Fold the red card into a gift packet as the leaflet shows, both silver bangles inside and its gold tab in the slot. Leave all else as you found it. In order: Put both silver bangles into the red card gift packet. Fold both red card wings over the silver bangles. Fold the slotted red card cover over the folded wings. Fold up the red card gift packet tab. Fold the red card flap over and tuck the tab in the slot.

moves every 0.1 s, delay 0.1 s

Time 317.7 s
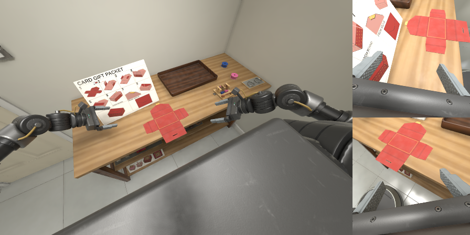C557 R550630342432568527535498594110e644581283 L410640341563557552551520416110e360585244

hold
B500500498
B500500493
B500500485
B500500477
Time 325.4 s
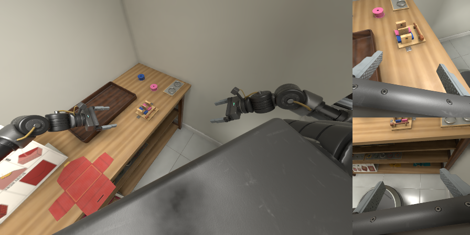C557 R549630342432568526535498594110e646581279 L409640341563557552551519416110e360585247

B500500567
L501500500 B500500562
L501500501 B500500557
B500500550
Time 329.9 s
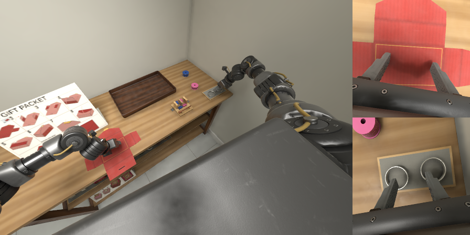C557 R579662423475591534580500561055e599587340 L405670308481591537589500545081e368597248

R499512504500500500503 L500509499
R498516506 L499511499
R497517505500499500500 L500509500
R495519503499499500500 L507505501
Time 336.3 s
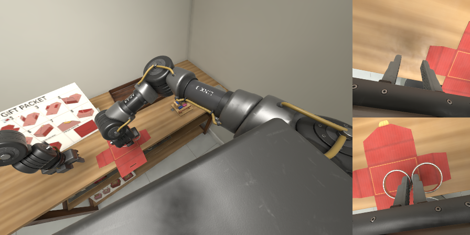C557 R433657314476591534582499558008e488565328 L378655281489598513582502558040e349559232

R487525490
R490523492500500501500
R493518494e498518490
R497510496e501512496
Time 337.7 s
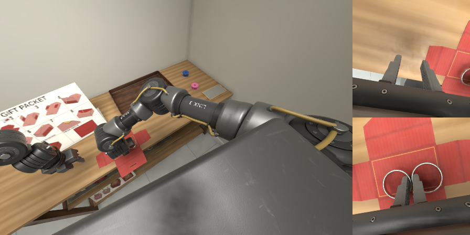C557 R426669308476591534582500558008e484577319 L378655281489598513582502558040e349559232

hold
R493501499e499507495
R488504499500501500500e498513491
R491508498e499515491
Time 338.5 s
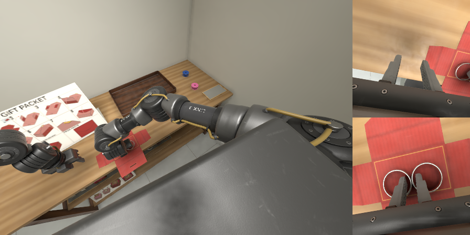C557 R422673307476591534582500557025e484583316 L378655281489598513582502558040e349559232

hold
hold
R501491500500500500503
R503482502500500500509
R513483511498500499500
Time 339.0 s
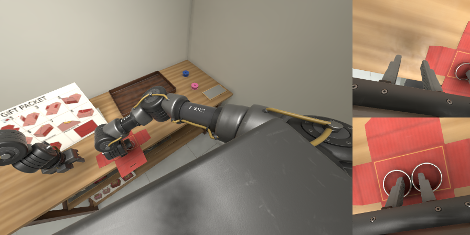C557 R423673308476591534582500557028e484583316 L378655281489598513582502558040e349559232

R525489521496501497507 L501501500
R533496529495500496500 L501505501
R536501532495500496506 L502510503
R537504532494500495500 L502516504
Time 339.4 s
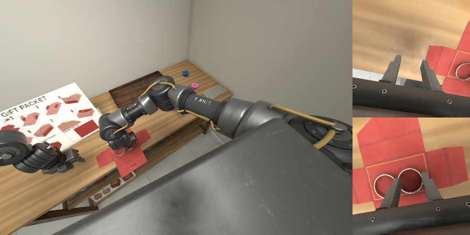C557 R430666314479593531582500557041e492579327 L378656281489598513582501558040e349560232

R537504531494500495506 L502521505
R537504532494500495500 L502523505500501500500
R537504532494500496505 L502523505
R535503531495500496500 L501520504
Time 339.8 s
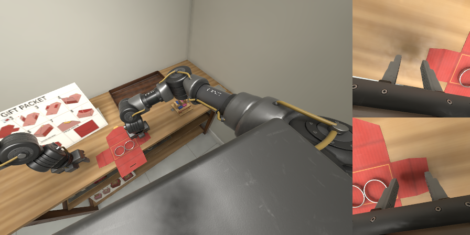C557 R447668329486596523582499557053e507578340 L379664283489599513582502557040e351565235

R532504527495500496500 L501516503
R523508519 L501513501
R513512511498500498500 L500512499
R506514504 L500511500
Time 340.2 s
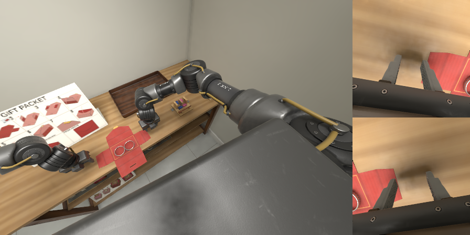C557 R460670340490598516582499557058e519577346 L379672284489599513582502557040e352570236

R501513501 L500509500
R500508500 L500505500
R500503500
hold
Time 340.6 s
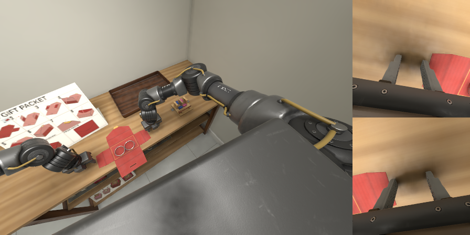C557 R461675342492599515582498557058e520580346 L379675284489599513582502557040e352572237

hold
R497501498 L503501502
R494501496 L505501504
R494500496500500500503 L505500505
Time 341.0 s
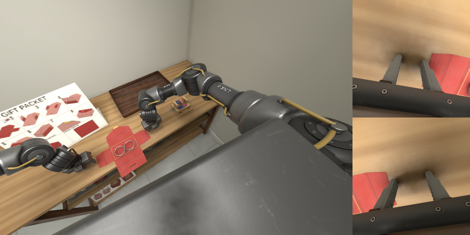C557 R461675342491598515582498557057e520580346 L379675285489598513582502557039e352572237

hold
hold
R499499500 L501499501
R498497500499500502500 L501497501502500498500
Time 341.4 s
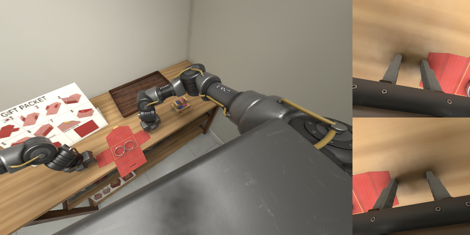C557 R460675341492599515582498557059e518580346 L380675285489599513582502557039e353572238

R498495499498500504500e507495505 L501495502503500497500
R498494498497501505500 L501493502504500495500
R498494498496500506500 L503492502504500494500
R497494498496500506500 L503493501504500495500
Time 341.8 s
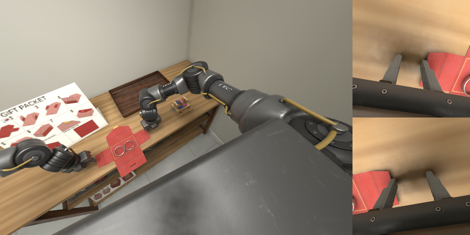C557 R460673341488598513582503557059e521579347 L380673285492598516582497557039e352572235

R497494498497500504500 L503494502503500496500
R497496498498500502500 L503495503502500497500
R496497498 L504496503
R495497497 L504497503
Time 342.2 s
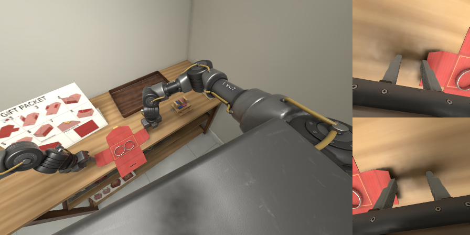C557 R459671340483598509582509557059e525578349 L381671286498598520582491557039e350571230

R495496497 L504497503
R495495497 L505496504e501496506
R496495497 L504495503
R503497502501500498500 L497497498498500502500
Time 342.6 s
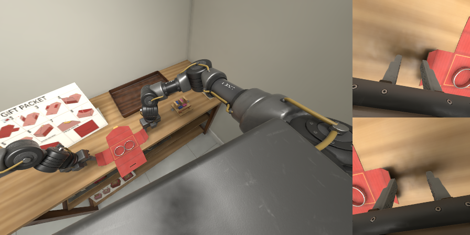C557 R458669339482598508582510557059e524578349 L382669287498598520582490557039e350570232

R512500507504500496500 L491500496498500504540
R514503501508500498500 L503500511502500506540
R513505492511500501500 L519500529506499508540
R512508487512501503500 L529501539508499509540
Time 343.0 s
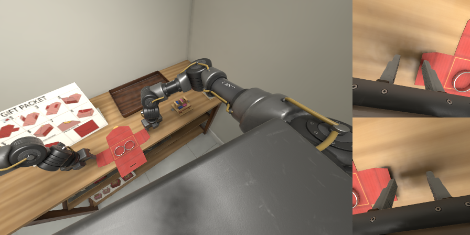C557 R462670340485598516582503557060e525577349 L383669290492597521582495557052e351569235

R511509488511501503500 L529502539508500508540
R506506493507500502500 L519501524505500505533e516506528
Le506500511
L500500500
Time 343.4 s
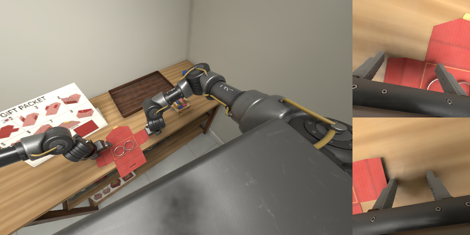C557 R465673335481594529582499557060e524581347 L392670302482594529582498557107e359574250

R500500499
hold
hold
hold
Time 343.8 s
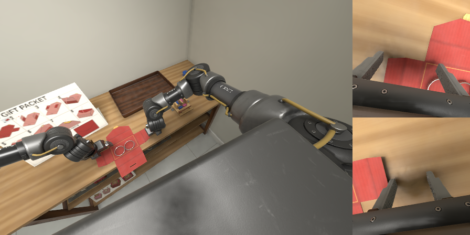C557 R465673335482594529582498557060e524581348 L392670302482594529582498557106e360574251

R500500501
R500500500
hold
hold
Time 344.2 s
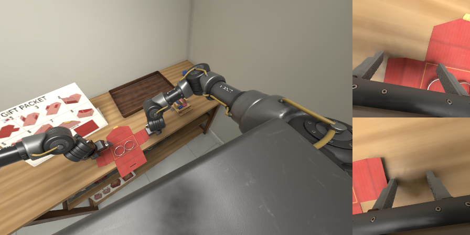C557 R466673336482594529582498557060e524581347 L392670302482594529582497557106e360574251

hold
R498503499 L501508501
R496505498 L502515502
R495503497502500501500 L504512502
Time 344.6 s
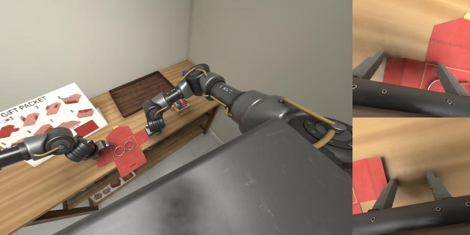C557 R465673335482594529582498557060e524581347 L392671303482594529582498557106e360574251

R495500497505500503500 L505504503
R497498497506500505500 L504499503
R498496497505500505500 L503496502
R497492497505500505500 L505492503500500500500
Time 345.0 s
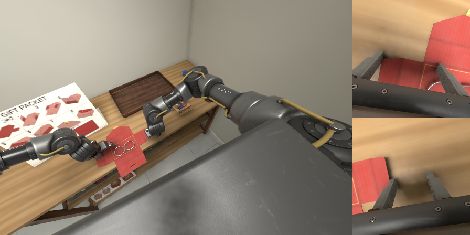C557 R464674335478591534582498557059e523583346 L394674303482594529582498557107e361577252

R495489496506499504500 L506489504499500501500
R492486495506499504500 L508487505
R491486493505500505500 L509486506
R489486492505500505500 L511486507
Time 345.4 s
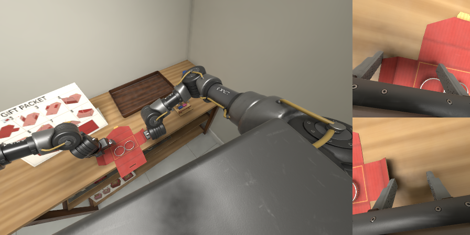C557 R462670333472587541582499557060e520583345 L396670305481594528582499557107e363574256

R488486491506500504500e475492491 L513486509
R487487491506500504500e468485489 L514486510502500497500
R487489491506500504500e467483488 L513486509504500494500
R486490490e469483486 L512486508505500493500
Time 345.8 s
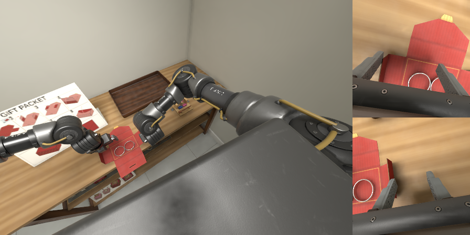C557 R456663329466580549582500557060e511579342 L401663309484594530582496557107e365571260

R485490489e471481486 L513486509505500493500
R485493489e474483486 L515490510504500494500
R485496490e479489486 L516493511503500495500
R485499490 L517497511502500497500
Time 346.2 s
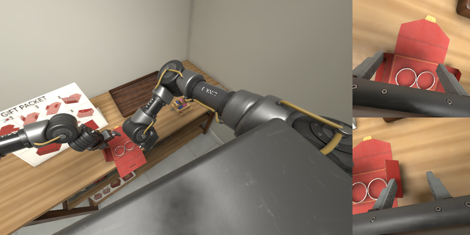C557 R450660324465579550582500557060e499572336 L407658313492593536581485556107e363570259

R485501490 L516501511
R486504490 L514505510499500501500
R488505491 L513507509498500503500
R491506494 L510509507496500506500e523500526
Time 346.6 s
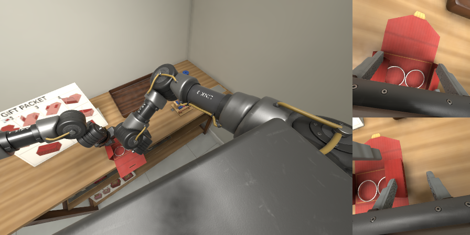C557 R444660321465579550582500557060e493572331 L413659317493593537581484556106e367571264

R494506496 L507511505495500508500
R499505499 L504511503494500509500
R501504500 L502509502494500508500
L501505501497500505500
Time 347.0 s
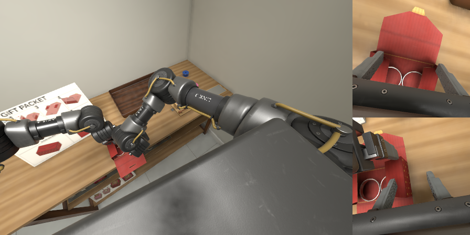C557 R441663319465579550582500557060e491574328 L416663319482594529582498557106e378572274

hold
hold
hold
R500501501 L500502500499500501500
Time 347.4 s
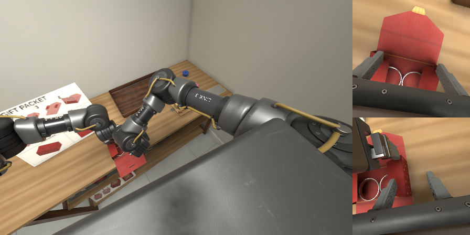C557 R442663319465579550582500557060e491574329 L417664320480594528582501557106e381572277

L500502500
hold
hold
hold
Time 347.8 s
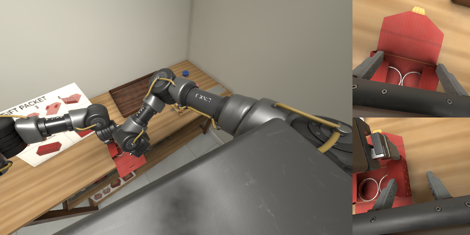C557 R441663319465579550582500557060e491575329 L417664320479594528582501557106e381572278

hold
hold
R505495492497500500496
R510491483493499500486
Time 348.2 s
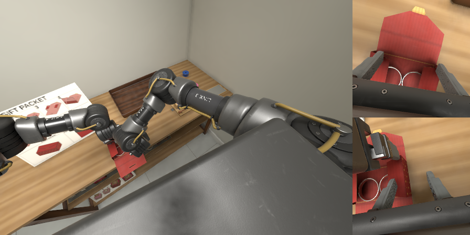C557 R442663319465579550582500557060e491575329 L417664320479594528582501557106e381572278

R512494476488498500500
R513500471485498499477
R513504468483498499500
R513507467483498500488 L499503499
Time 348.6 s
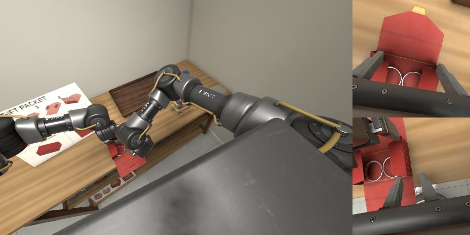C557 R447661307465587534581510558034e495574333 L417664320479594528582501557106e381572278

R513509467482498500500e522511513
R512508467482497499488
R512508467482497499500 L500503500
R512508467482498499490
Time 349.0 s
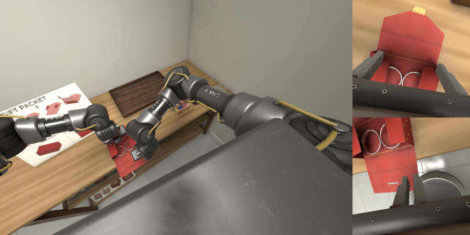C557 R452664295465593513579523557010e504578338 L417664320479594528582501557106e381572277

R511510471483498500500
R509514476485498500500
R505519486490498500500
R501522495494499500500
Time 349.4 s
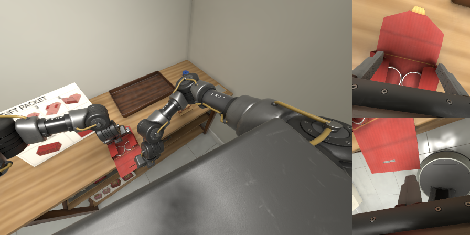C557 R457669283465593489578535552000e514587341 L417664320479594528582501557106e381572278

R500521500
R499518501499500500500
R499510501499500500500
R500504501
